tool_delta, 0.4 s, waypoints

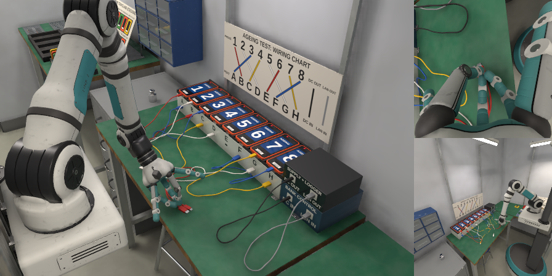R -102 823 850, 53 76 -37, -63 65 44, 4, tips 0 -9 146, 113 -36 129, 7 7 147, -8 9 148, -112 -37 129. Base. Camera 861, -1 57 82, 100 1 0

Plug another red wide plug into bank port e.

R500494505500501501508t500496500i500500500m501504500r500502498l500500500 B500501500
